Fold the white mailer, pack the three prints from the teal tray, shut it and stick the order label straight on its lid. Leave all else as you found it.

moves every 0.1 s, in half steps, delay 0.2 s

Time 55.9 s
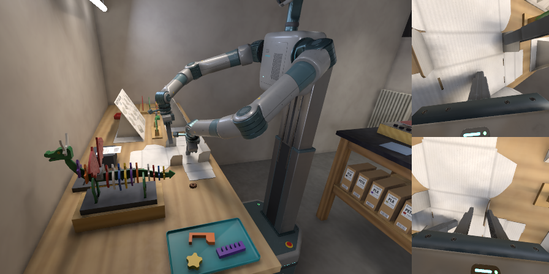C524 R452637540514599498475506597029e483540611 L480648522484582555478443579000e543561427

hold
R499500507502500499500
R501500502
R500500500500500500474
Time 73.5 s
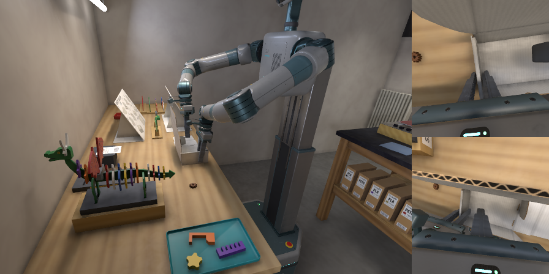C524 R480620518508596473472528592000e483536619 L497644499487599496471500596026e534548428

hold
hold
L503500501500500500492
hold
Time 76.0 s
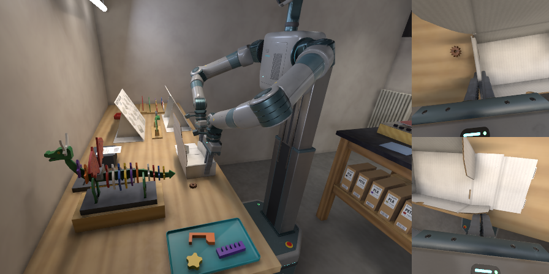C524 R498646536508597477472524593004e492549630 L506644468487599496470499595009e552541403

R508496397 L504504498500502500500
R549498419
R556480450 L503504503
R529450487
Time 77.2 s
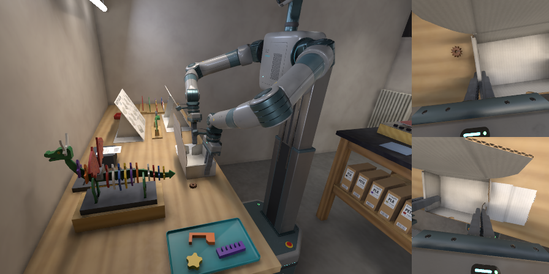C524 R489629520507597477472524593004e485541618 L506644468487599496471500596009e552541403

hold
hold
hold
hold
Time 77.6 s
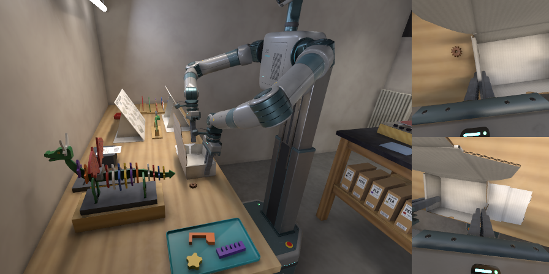C524 R488627521507597477472524593004e484540619 L506644468487599496471500596009e552541403

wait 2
R492486541488500497500e513486562 L503504503505500502500
R484472580474500492500 L503502501511500504500
R473462615465500490500 L504502500513500505500
R471464625465500490500 L503502501515500504500
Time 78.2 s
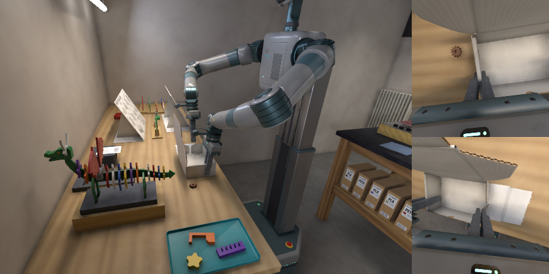C524 R487627523508596474472527592004e485540620 L506644468486599498471498596009e552541403

R469482626475500494500 L503504501515500504500
R467502625489500496500 L504504500516500506500
R464522624503500501500
R466536619511500504500
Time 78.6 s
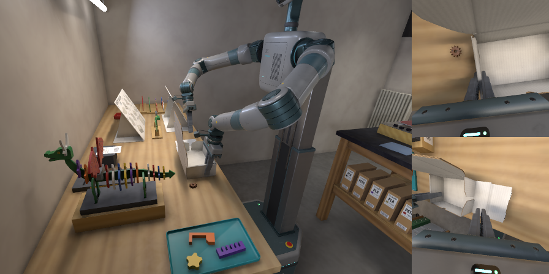C524 R482622544513589457474545585004e495536648 L506644468484599506471490595009e557541399

R472560598513500505500e521500526 L503504501503500501500
R482582567512500503500
R495602522
R506610484
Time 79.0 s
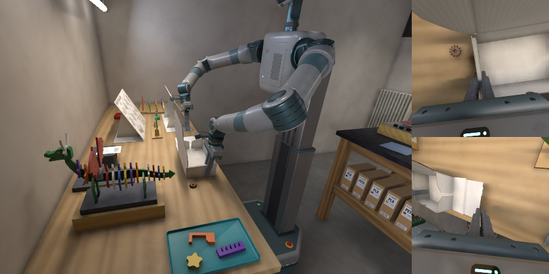C524 R476629563511591461473540587004e502534659 L506644467483598510471485595009e560541397

R513582461503500501500
R515546456
R513502461
R512474468
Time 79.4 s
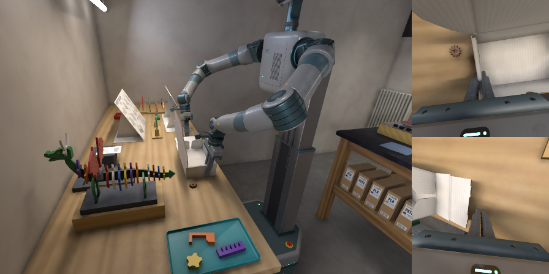C524 R477645561512592464473538588004e501541654 L506644467483598510471485595009e560541397

R512440468503500503500 L503504501497500499500
R515416460508500503500
R518410448512500503500e463462466 L502504504492500497500
R519422441515500504500e455464450 L502504505489500496500
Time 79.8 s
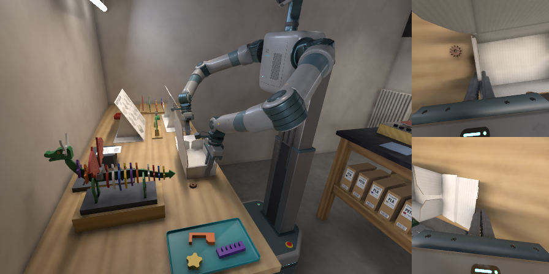C524 R479639555510593466472536589003e499540651 L506644467483598508471487595009e560541397

R521440435518500505500e453476436 L501504506487500495500
R521452435518500505507 L501504506487500495500
R522460433519500507500 L502504505488500497500
R522468433520500506510 L502504504490500498500
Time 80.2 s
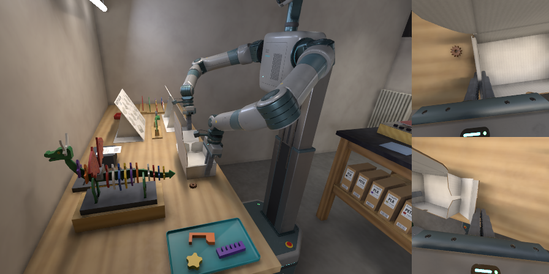C524 R481629547508596473472528592004e493536645 L506644468485599502471494595009e556541400

R523472430523500507500 L502504504495500498500
R526478427523500507510
R526488427523500507500
R526500427523500507510
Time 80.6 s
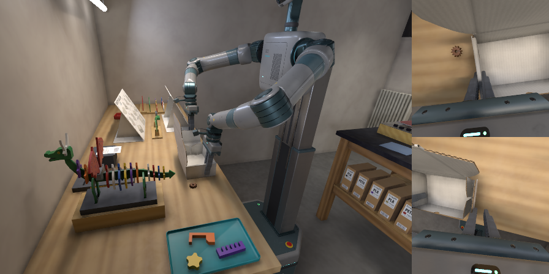C524 R484623536504599485471516594029e486535630 L506644468487599496470500596009e552541403

R522516433520500506500
R519528441515500504511
R515538456
R513544470
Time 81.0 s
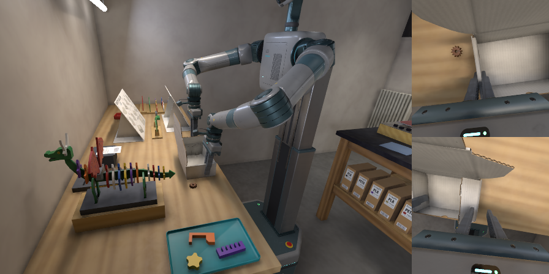C524 R488624524500600498471502596049e481535610 L506644468487599496470500596009e552541403

R508550483498498505500
R506556489496498511500
R504560494494500516500
R501562502495500518500
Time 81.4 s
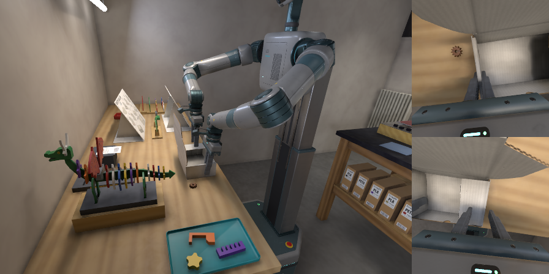C524 R490631519498600500470500596050e481539600 L506644468487599496471500596009e552541403

R499560512496500515500
R497552517495500513495
R497540521
R495526522498500505485
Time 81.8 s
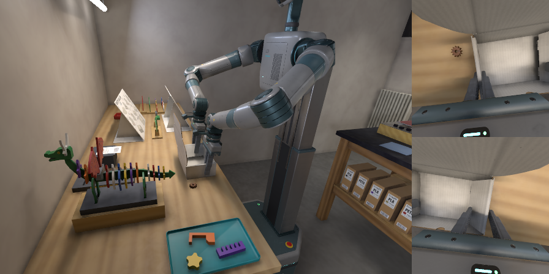C524 R490641518490599497470500595051e484546600 L506644468487599496471500596009e552541403

R497514517
R497506517503500501487
R498504514
R496500515504500500490
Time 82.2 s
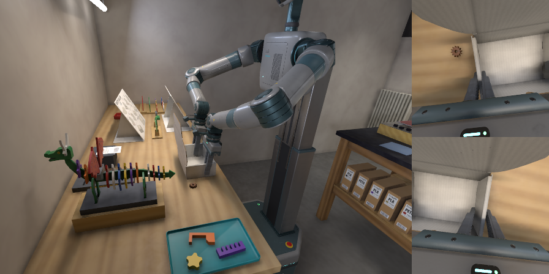C524 R490645520487599494470502595026e485549603 L506644468487599496471500596009e552541403

R497498512505500502490
R498496510505500502490
R499498507505500502490
R499498507503500503491
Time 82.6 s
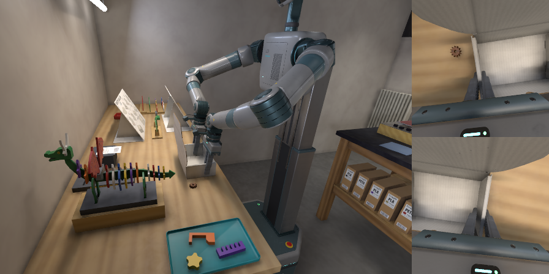C524 R489645521487599494470502596020e485549604 L506644468487599496471500596009e552542403

R500498504503500501492
R500498504503500501493
hold
hold
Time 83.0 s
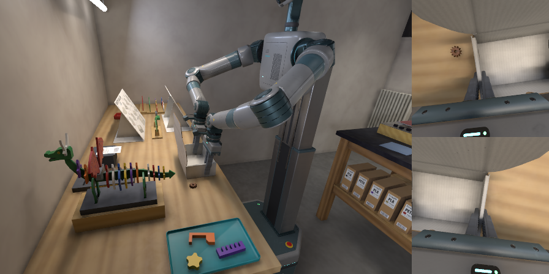C524 R489644522487599495471501596010e485548604 L506644468487599496471500596009e552542403

R502500499 L503504501500500500519
hold
R502500499500500500497
R502498499500500500505
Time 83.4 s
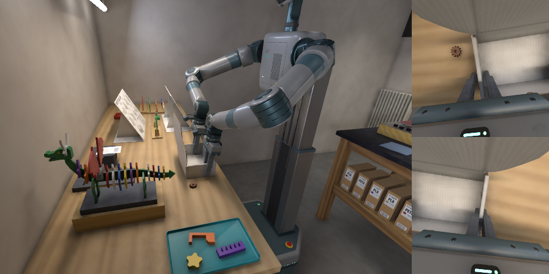C524 R489644522486599496471500596009e485548603 L506645468487599496471500596028e552542403

L503474501
L503432501e493460490
L501394502e490434483
L499374507
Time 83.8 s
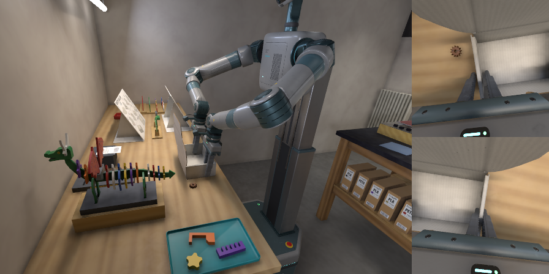C524 R489644522486599496471500596009e485548603 L506643468487599496471500596028e552542403

L487392524506500499495
L460430551516502497500
L437466575527502497495
R501500502 L423486588533502496500e468510532
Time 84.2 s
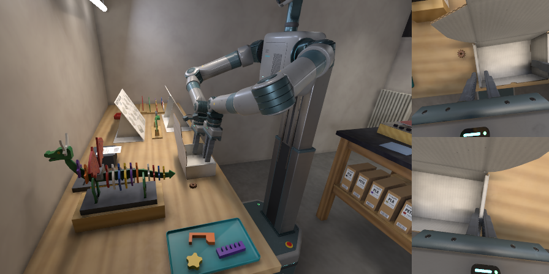C524 R489644521486599496471500596009e485548603 L504624471487599499471497596023e550530400

L421492591536502497495e468518536
L421492591539502498500e469522538
L424494594538502501496e471532542
L427498597537502503500e473538543
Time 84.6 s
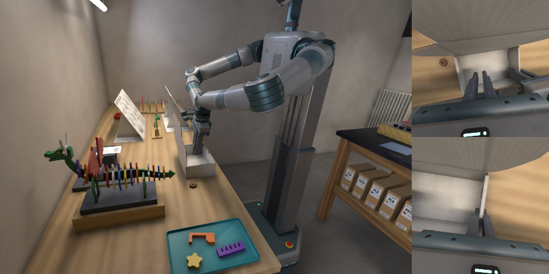C524 R489644521487599496470500596009e485548603 L492622484489598516472481594014e546531405

L439506602536500506497e477548546
L448512607535500508500
L459526604533500509497
L467546592526500508500
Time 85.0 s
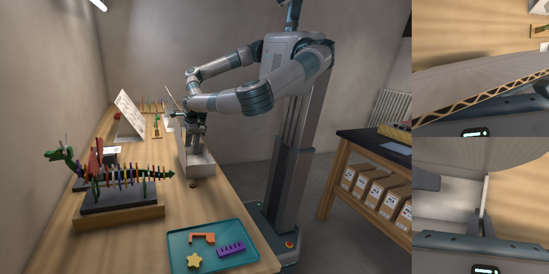C524 R489644522487599496471500596009e485548603 L480622500489592537473462588003e541536411

R503502501 L478556567519500507500
R503508503 L489550543
R505512502 L496536520
R505518502 L499526507
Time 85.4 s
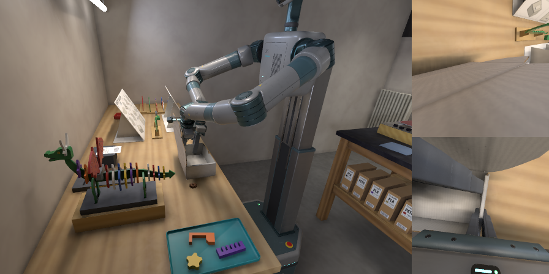C524 R489644522486599496471500596009e485548603 L474630514485586550475448582000e539547420

R505520502 L500526504508500503500
L501526506520500504500
R505516502 L501526506523498507500e534540489
R504514500
